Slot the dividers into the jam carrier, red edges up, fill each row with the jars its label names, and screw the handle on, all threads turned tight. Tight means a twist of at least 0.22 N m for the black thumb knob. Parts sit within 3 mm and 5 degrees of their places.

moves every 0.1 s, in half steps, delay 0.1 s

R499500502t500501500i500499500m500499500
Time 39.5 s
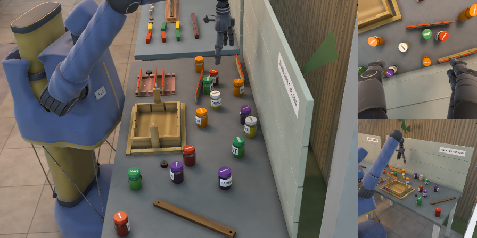C535 R538730700500600500535500594152t500408677i515590678m485590678e446638634

R499500502500504500500t500509500i500491500m500491500
R497502501500510500500t500512500i500488500m500488500
R497504501500516500500t500511499i500489499m500489499e501502498
R499506502500522500500t500508499i500490499m500490499e495494506
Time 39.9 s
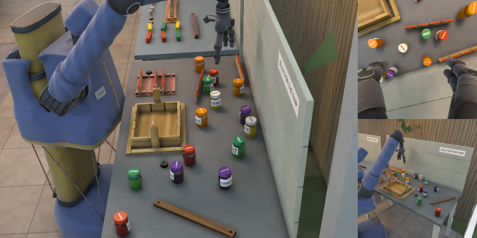C535 R538730700500600500540500592138t500419677i515579679m485579679e446638633

R498508504500526500500t500506500i500489500m500489500
R496508503500530500500t500506500i500488500m500488500
R500510500500530500500t500506500i500488500m500488500e511510492
R500508500500528500500t500507500i500488500m500488500
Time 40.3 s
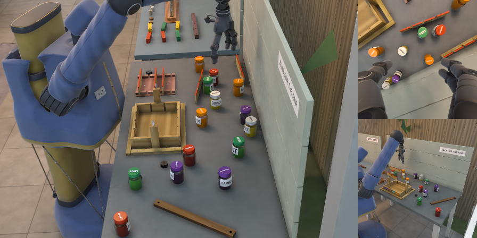C535 R538732700500600500558500581115t500427677i515565678m485565678e447639633

R496506503500522500500t500508500i500488500m500488500
R497506501500516500500t500509500i500488500m500488500
Rt500509500i500488500m500488500
R499500502498502499500t500509500i500488500m500488500
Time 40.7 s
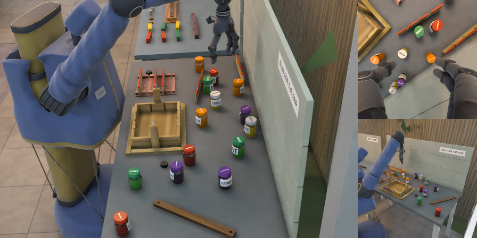C535 R538734700500600500570500572091t500437677i515551678m485551678e448640631

Rt500510500i500488500m500488500
R498500504500500500500t500510500i500488500m500488500
Rt500511500i500488500m500488500
Rt500512500i500488500m500488500
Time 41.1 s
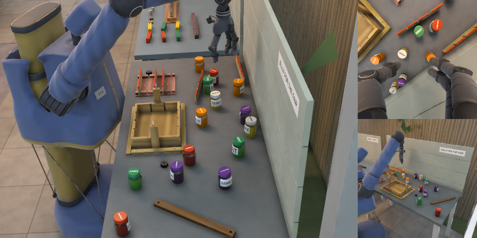C535 R538734700500600500570500572064t500449677i515536678m485536678e448640631

Rt500512500i500488500m500488500
Rt500512500i500489500m500489500
Rt500512500i500495500m500495500
Rt500513500i500496500m500496500 B497501501
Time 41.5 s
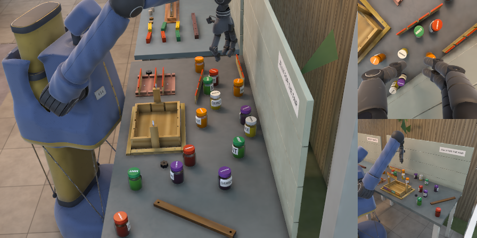C535 R538734700500600500570500572035t500464677i515522678m485522678e448640631

Rt500513500 B487505503
R496498503t500506498i500493498m500493498 B474510506
Rt500503500i500499500m500499500 B462515509
Rt500506498i500496499m500496499 B453518511
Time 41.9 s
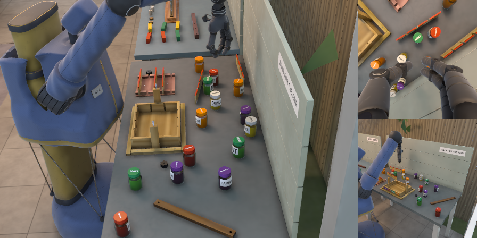C535 R532734708500600500569500572018t500477676i515518677m485518677e444640636

Rt500514496i500492497m500492497 B447520513
Rt500500501i500502501m500502501 B446521513
B447521513
Ri500506502m500506502 B453518511
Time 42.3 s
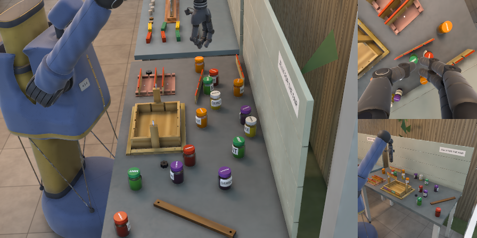C535 R513734731500600500566500575009t500483675i515515677m485515677e429640655

B462515509
B473511507
B486505504
hold
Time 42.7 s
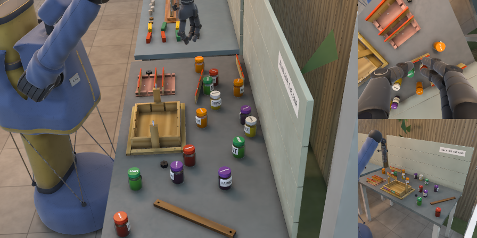C535 R501734745500600499564500577018t500479677i515519678m485519678e417640669

hold
hold
hold
R497500501
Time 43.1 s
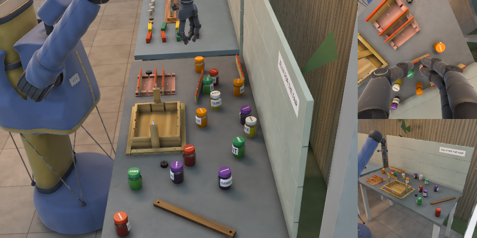C535 R501734745500600500564500577018t500479677i515519678m485519678e417640669

hold
hold
Re505496498
Re509492495
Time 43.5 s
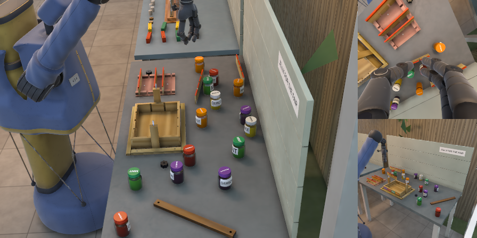C535 R501734745500600500564500577018t500479677i515519678m485519678e417641669

hold
Re510492494
Re511490492
Re513488491
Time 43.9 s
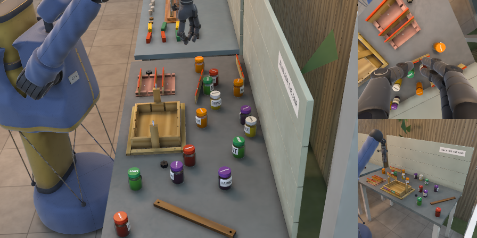C535 R501734745500600500564500577018t500479677i515519678m485519678e418639668

R499504502e513488491
Re513486491
Re515486492
Re516484490
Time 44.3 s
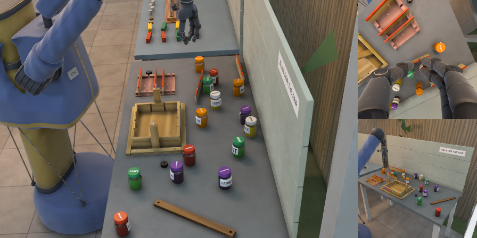C535 R501734745500600500564500577018t500479677i515519678m485519678e421636666

Re517482488
Re517482488
Re516480490
Re518480491
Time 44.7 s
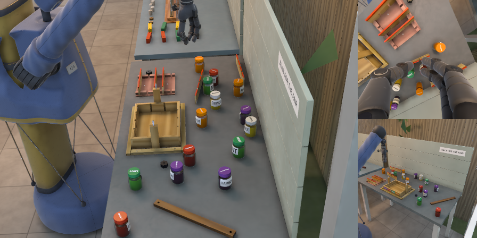C535 R501734745500600499564500577018t500479677i515520678m485519678e424632664

Re519480489
Re519480489
Re519480491
Re519480491
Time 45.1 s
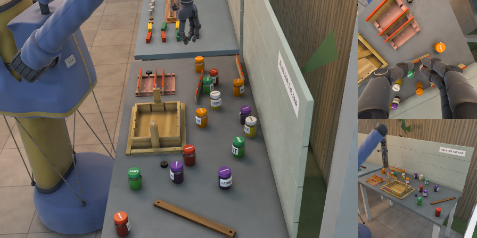C535 R501734745500600500564500577018t500479677i515520678m485519678e428627662

Re519480491
Re519480491
Re519480493
Re518480495
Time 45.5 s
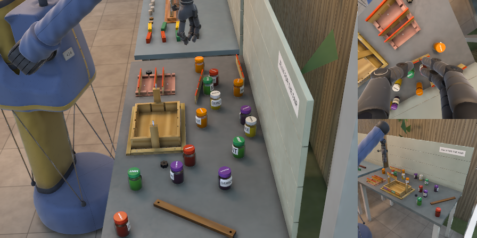C535 R501734745500600499564501577018t500479677i515520678m485519678e432622661

R496500503e518482495
Re518482495
Re518482495
Re518482495
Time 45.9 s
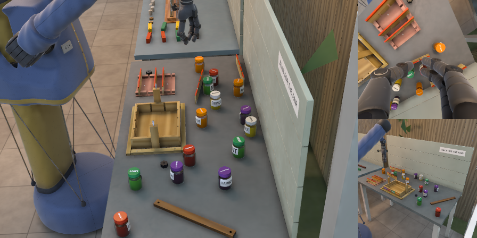C535 R501734745500600499564501577018t500479677i515520678m485519678e436617660

Re517482497
Re517482497
Re517482497
R499498502e517482497
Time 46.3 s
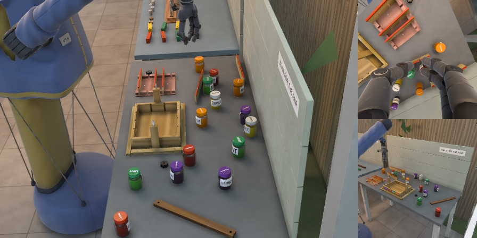C535 R501734745500600499564501577018t500479677i515520678m485519678e439613659

Re516482499
Re516482499
Re516482499
Re516482499
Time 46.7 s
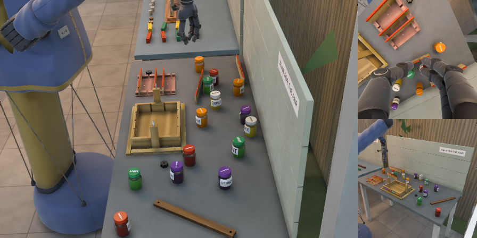C535 R501734745500600499564501577018t500479677i515520678m485519678e443609659

Re513484500
Re512486499
R496498503e511488501
Re509490500
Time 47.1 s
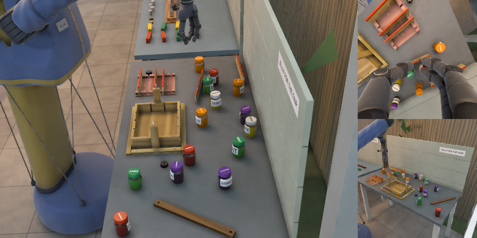C535 R501734745500600500564500577018t500479677i515520678m485520678e446605659

Re509492500
R499498502e507492499
Re506492501
hold
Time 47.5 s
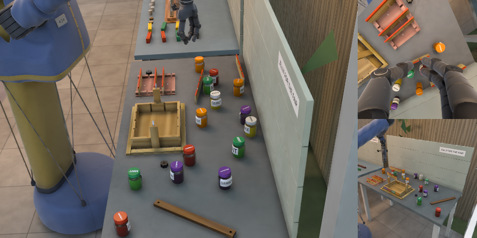C535 R501734745500600499564500577018t500479677i515520678m485520678e448603659

Re504496500
hold
hold
hold
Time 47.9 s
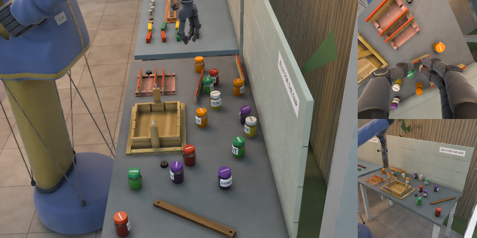C535 R501734745500600499564500577018t500479677i515520678m485519678e448602659

hold
hold
R513508506504506497500
R531518510504512495500
R550532515508520493500
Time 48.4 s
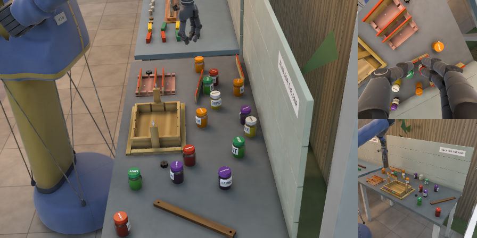C535 R503735746501600501566498575018t500479677i515519678m485519678e449603659

R564542524510526487500e527550495
R572550525512530484500e528556498
R576552527512532484500e528560502
R578552526510532483500e528566506
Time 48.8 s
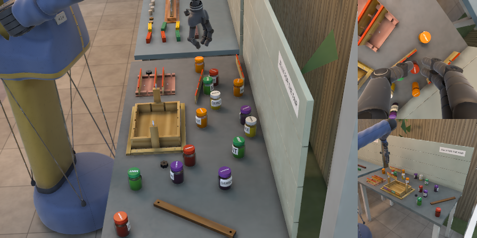C535 R518745751510599508579487560018t500479677i515520678m485520678e454613659

R580550527509532480500e526562515
R578552528509532480500e524558520
R577552530509532480500
R578552528508532479500
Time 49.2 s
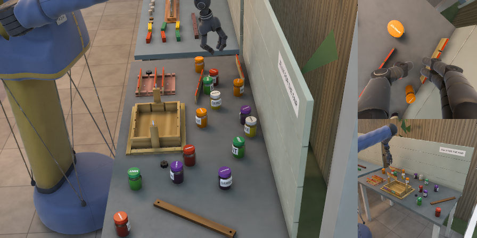C535 R536757757524596511589474538018t500479677i515520678m485520678e460627663

R578552528506532478500e526580534
R578550528504530478500e527598532
R575550529501530478500e521612530
R563542521502526481500e520616527
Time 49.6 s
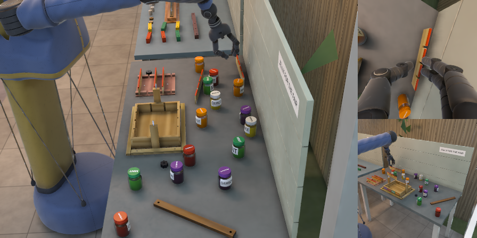C535 R553768763539592507590460516018t500479677i515520678m485520678e466644671

R547534518501520485500e510586525
R531520510499514488500
R514510507499508493500
hold
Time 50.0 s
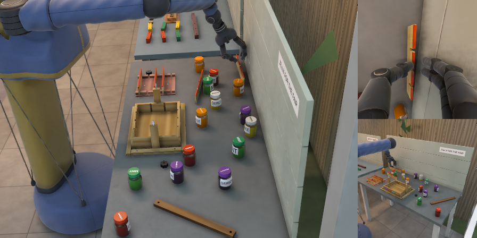C535 R563774766547588502588453503018t500479677i515520678m485520678e468662677

hold
hold
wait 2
R496498503
hold
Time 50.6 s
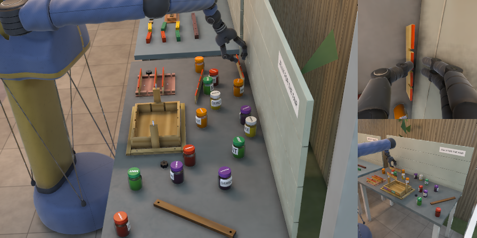C535 R563775766548588501587452503018t500479677i515520678m485520678e468662678

hold
hold
R497512501
R497526501
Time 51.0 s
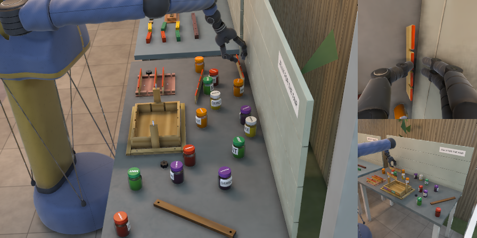C535 R563775766548587501587452503018t500479677i515520678m485520678e468662678

R497534501
R497532501t500503500i500497500m500497500
R497526501499498497500t500505498i500496499m500496499
R497520501t500503500i500497500m500498500e502524496
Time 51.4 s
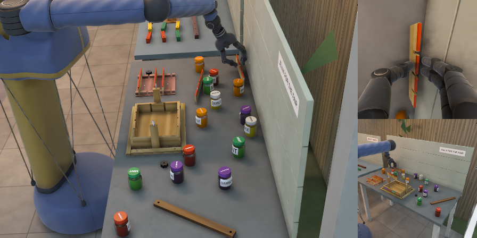C535 R563782766548587501587452503015t500480677i515518678m485518678e468667678

R498512499500500500500t500505498i500496499m500496499e500524496
Rt500499500i500501500m500501500e501512498
Ri500501500m500501500
Rt500502501i500497500m500497500
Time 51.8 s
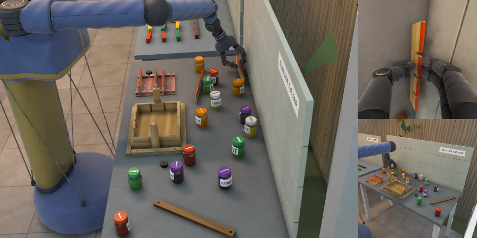C535 R563784766549587501587451504010t500483676i515516678m485516678e468671678

Rt500503501m500496500
Rt500504500i500496500m500496500
Rt500499500i500501500m500496500
Rt500504498i500498499m500498499
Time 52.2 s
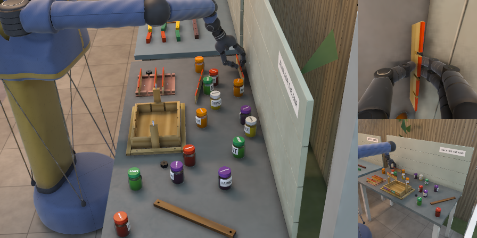C535 R562784766549587501587451504006t500485677i515514678m485514678e468670678

Rt500511495i500492497m500493497
Rt500518492i500487495m500488495
Rt500517493i500487495m500488495
Rt500516493m500488495
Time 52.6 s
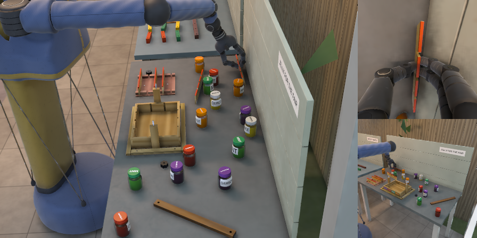C535 R563784766549587501587451504001t500488675i515512677m485511677e468670678

Ri500487495
Rm500487495
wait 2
R497478501
R498456499
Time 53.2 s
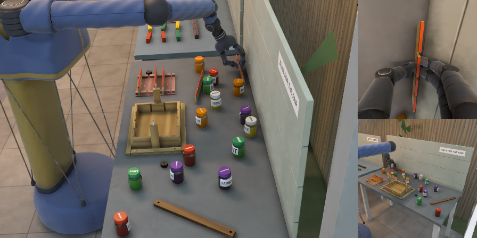C535 R562784766549587501587451504000t500488675i515511677m485511677e468670678

R492430494501500503500e501456489
R482414487499500506500e496444480
R467408471499500506500e491436458
R449422454499500506500
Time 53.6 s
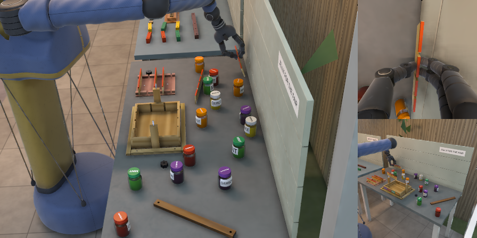C535 R560768764547588501588453504000t500488675i515511677m485511677e468661674

R436442439499500506500
R429462431499500506500e479466413
R425474429501500507500e477474412
R422478426500500509500e473474412
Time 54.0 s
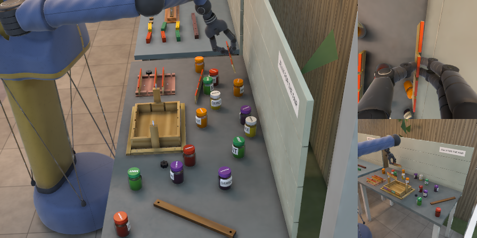C535 R547756750544590501590456504000t500488675i515511677m485511677e465651657

R420482425
R421482428498502508500
R421480428498502508500e465480419
R421480428498500508500e462480420
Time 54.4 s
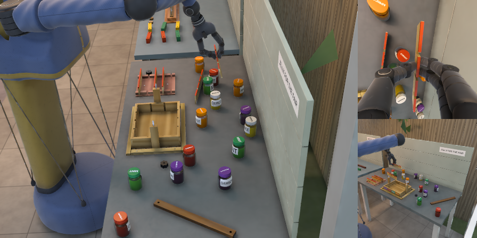C535 R530752734540592501592460503000t500488675i515511677m485511677e459646638

R420482425498500508500e459484419
R421484428500502509500e455482421
R421482428500502509500e451480422
R421480428498500508500
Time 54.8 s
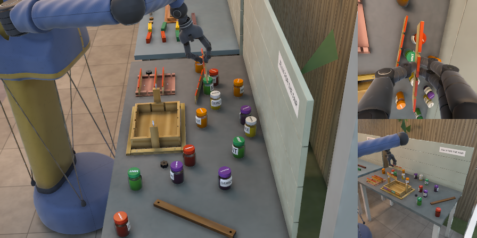C535 R514748717536593501593464503000t500488675i515511677m485511677e450642619

R421482428498500508500e446480426
R423482428498500508500e439450436
R421482428499500506500e434448438
R420482429500500509500e430468432
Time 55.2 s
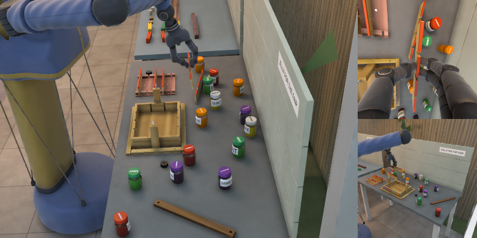C535 R497744700532595501595468503000t500488675i515511677m485511677e438635603

R421482428e428484428
R421482428498502508500e429490431
R421480428498502508500e425492434
R423482428500500509500e417494432
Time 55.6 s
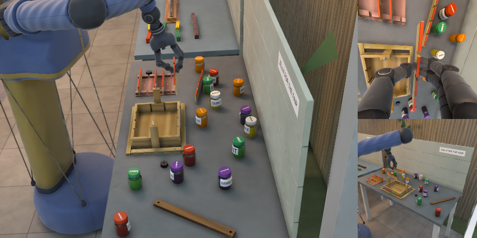C535 R481740683528596501596472502000t500488675i515511677m485511677e422630587

R423482428e412498434
R420484429499500506500e409494440
R422498430498500508500e409476453
R429518435498500508500e417488456
